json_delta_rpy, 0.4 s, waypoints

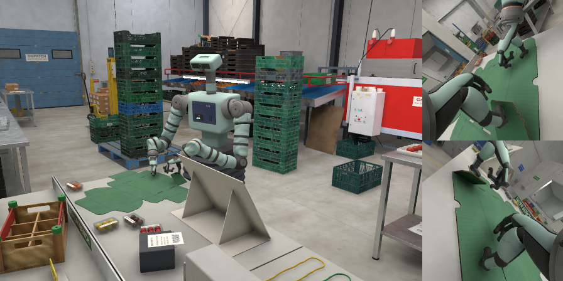R 417 -89 4, 12 11 -99, 73 66 16, 21, tips 14 16 91, 13 63 91, 5 36 63. L 415 54 47, 12 -12 -99, -71 68 -17, 20, tips 17 -17 90, 14 -63 91, 5 -36 62. Base. Camera 1588 1293 655, -75 -62 -24, -64 77 1

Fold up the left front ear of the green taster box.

{"right": {"position": {"x": -2.4, "y": -44.1, "z": 25.3}, "rotation": {"roll": 0.6, "pitch": -0.3, "yaw": 4.7}, "grip": 0.29, "thumb": {"thumb_x": 0.7, "thumb_y": -1.8, "thumb_z": 0.2}, "index": {"index_x": -0.2, "index_y": 0.1, "index_z": 0.0}, "middle": {"middle_x": 0.0, "middle_y": 0.0, "middle_z": 0.1}}, "left": {"position": {"x": 2.4, "y": -16.3, "z": -37.6}, "rotation": {"roll": 0.0, "pitch": -0.4, "yaw": 8.6}, "grip": 0.28, "thumb": {"thumb_x": -2.4, "thumb_y": 2.5, "thumb_z": 1.2}, "index": {"index_x": -0.3, "index_y": -0.4, "index_z": 0.1}, "middle": {"middle_x": -0.4, "middle_y": 0.0, "middle_z": 0.0}}, "base": {"forward": 0.0, "left": 0.2, "turn_left": 0.0}}
